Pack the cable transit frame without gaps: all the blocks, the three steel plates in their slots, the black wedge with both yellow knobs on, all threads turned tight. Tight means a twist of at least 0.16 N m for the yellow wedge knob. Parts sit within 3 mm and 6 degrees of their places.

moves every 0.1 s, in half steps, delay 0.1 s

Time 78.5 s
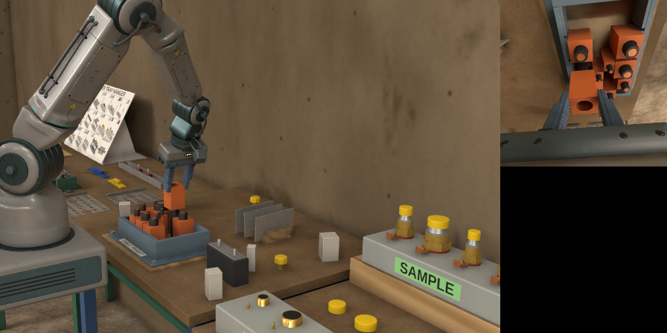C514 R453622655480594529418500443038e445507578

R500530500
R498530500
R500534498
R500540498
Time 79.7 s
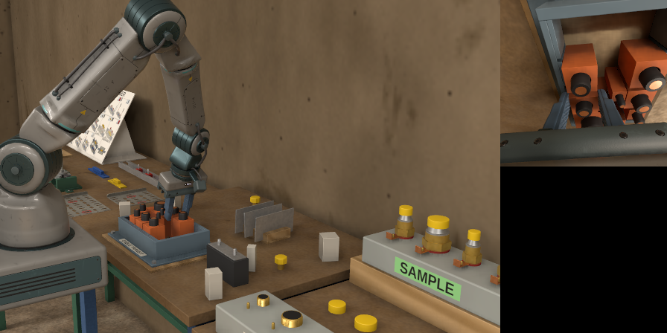C514 R453639655480594529418500443038e454515584

R500500500500500500505
hold
hold
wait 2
R502474502
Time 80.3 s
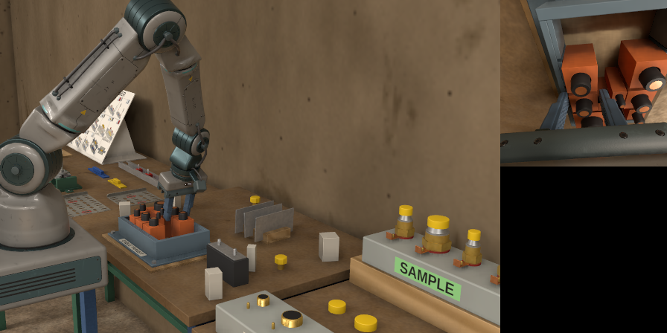C514 R453639655480594529418500443043e454515584

R506452504500502500500
R516448506498510500500
R524464510496518500476
R534480514492528502500
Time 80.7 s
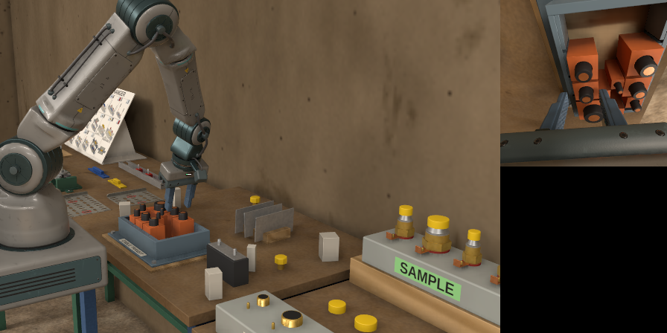C514 R455631655481594529415499447043e449510582

R538490516490536502500
R542496518490538502500
R544498521490538500500
R546500521490538502500
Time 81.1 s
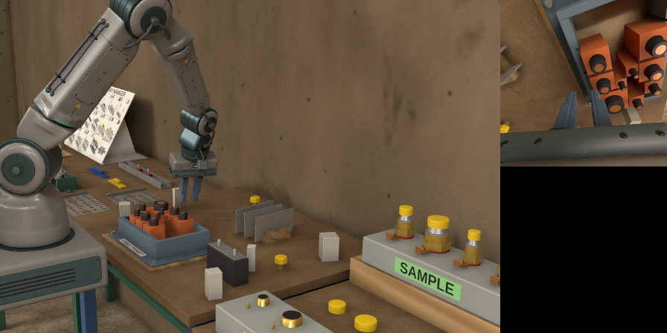C514 R463629659487596527405496468019e446509589

R546502521490540502500
R546502519490540502500
R546500519490538500500
R546500519490538500500
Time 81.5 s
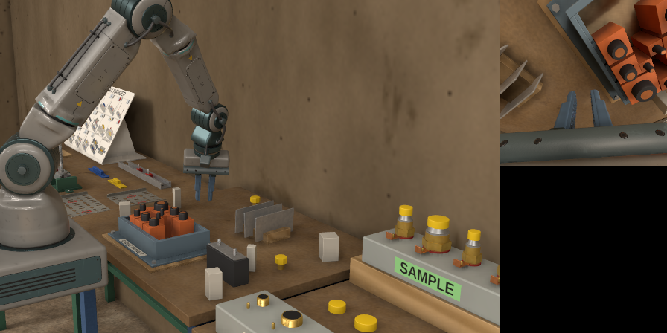C514 R472629663492597522400493496019e446510597

R546500519490538500500
R546500519488538502500
R546500519488538502500
R546502519490538502500
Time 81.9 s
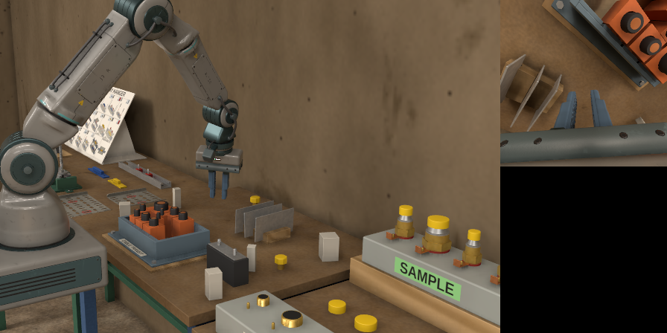C514 R482629667497599516403493523019e446512606

R544500519490538500500
R542500518490538500500
R540502518490538500500
R538502514490540500500
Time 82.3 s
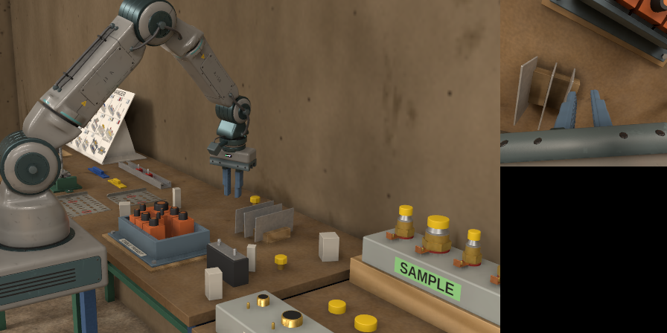C514 R490629671500600510413495549019e447516614

R536504512490538502500
R532504512490536502500
R532508512492532502500
R536514516494524500500
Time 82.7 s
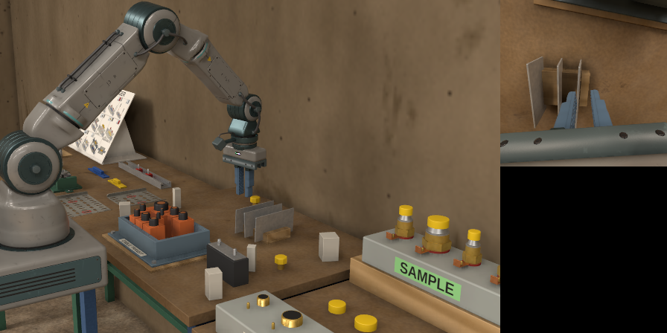C514 R497630673500600503426498568019e448520619

R538520516496516500500
R526516512498508500500
hold
hold
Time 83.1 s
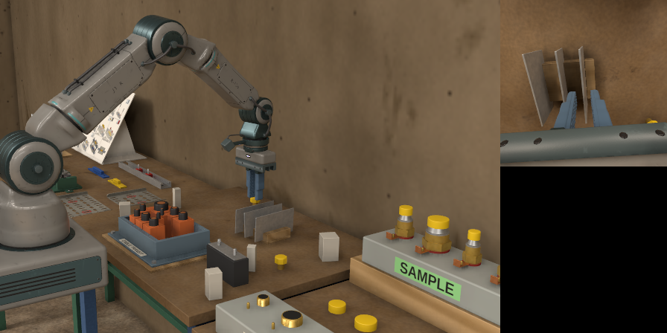C514 R504633676500600500436500577019e451527624

hold
hold
R498514500
R496528500
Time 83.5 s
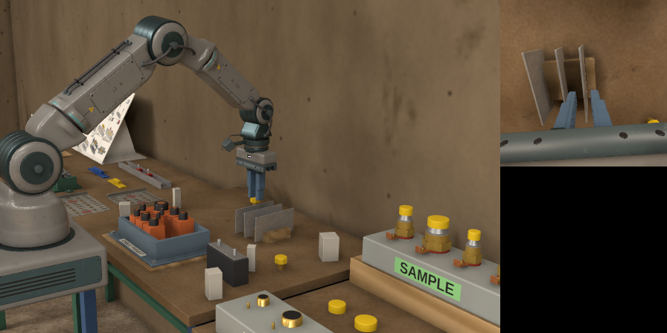C514 R503633676500600500436500577019e451527625

R496538502
R496534502
R498522502500500498500
hold
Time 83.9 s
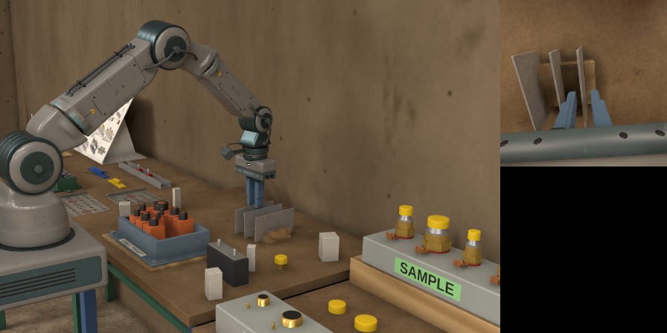C514 R503640676500600500436500577019e452530626

hold
R498498500500500500480
hold
hold
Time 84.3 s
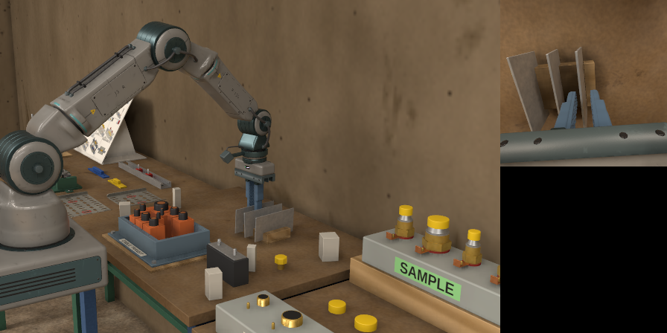C514 R503640677501600500436501577005e452530626

R500500500
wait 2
R500488500
R500474498
R492456494
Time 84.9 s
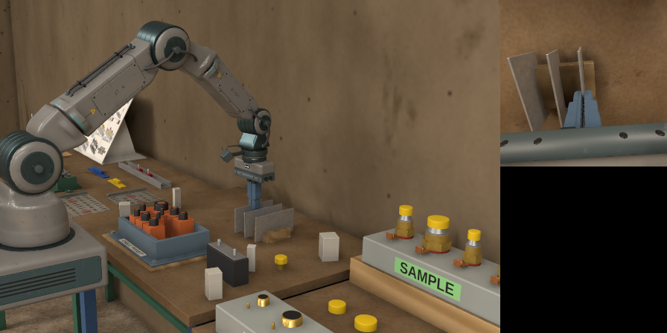C514 R503638677501600500436501577002e451529626

R480446484500502500500
R454444465
R433450445500504500500
R417456435500504502500
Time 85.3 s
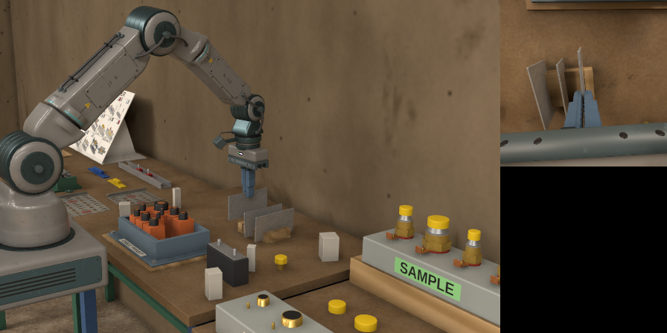C514 R494628670501600500437501578002e444517620

R415456433500504502500e441430445
R415458433498504502500e437434443
R415456431498506500500
R415456433
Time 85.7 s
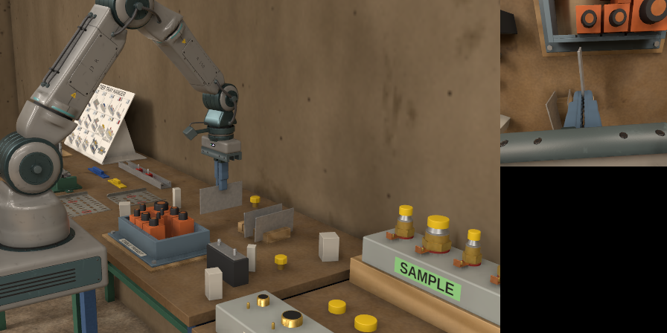C514 R477620657501600500440501580002e431504609

R415458433500504502500
R413470433500506502500
R415484433
R429508445498504502500
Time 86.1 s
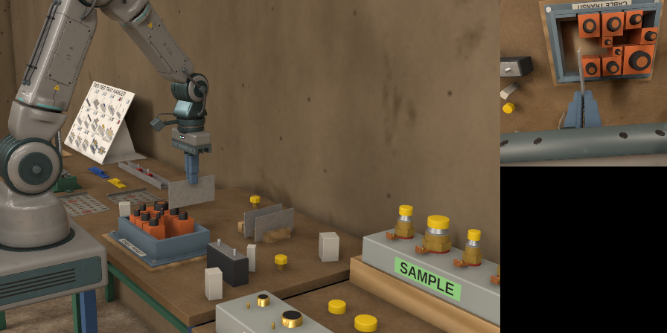C514 R462614645500600500442500582002e419496601

R450524461
R474522480
R490508492500500500500
hold
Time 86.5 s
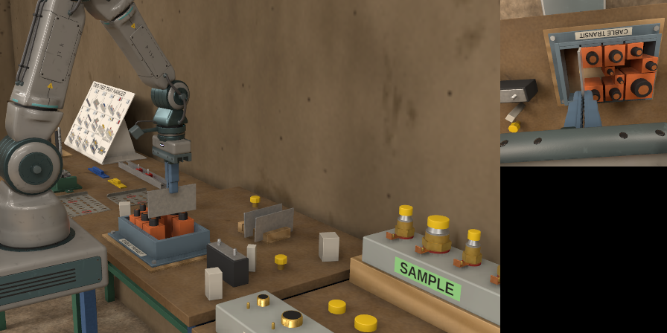C514 R453617638500600499443501582002e412493597

hold
hold
R500514500
R500528500
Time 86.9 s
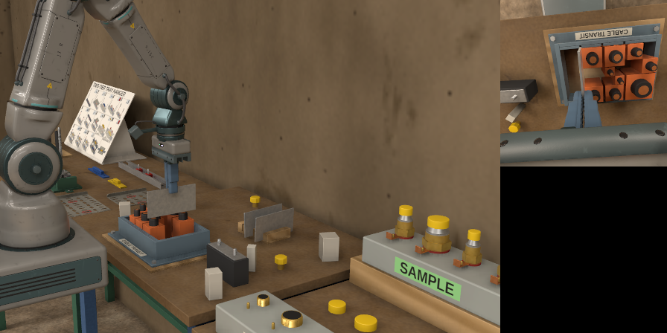C514 R453618638500600499443501582002e412493597

R502536500
R502534498
R500534498502500498500
R500536498
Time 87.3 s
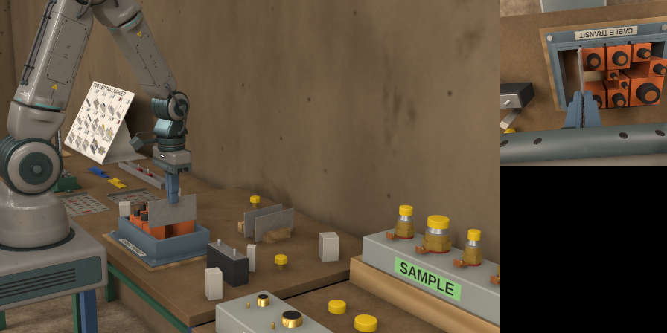C514 R453626637500600500443500582002e418496601

R500542500
R500548500
R500550500
R500548498
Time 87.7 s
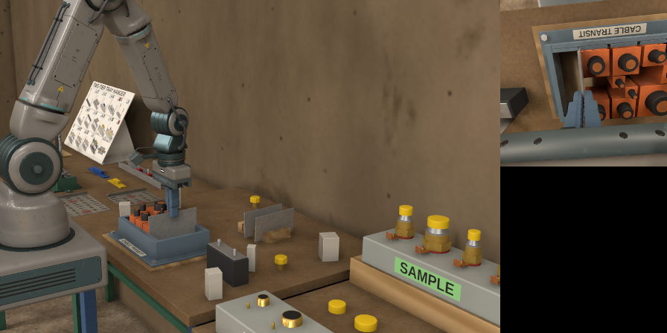C514 R453635638501600500443500582002e424500606

R498530498
hold
R500502500
hold
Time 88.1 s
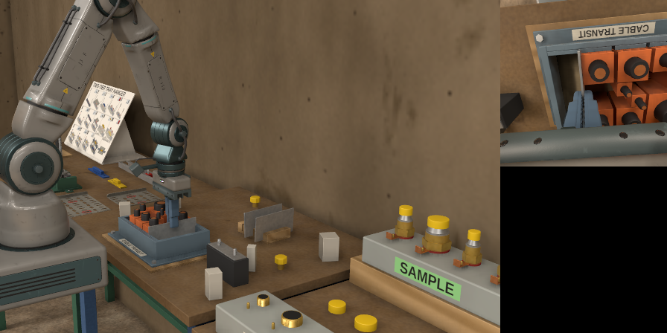C514 R453639637501600500443500582002e427501608

hold
R500502500500500500510
hold
hold
hold
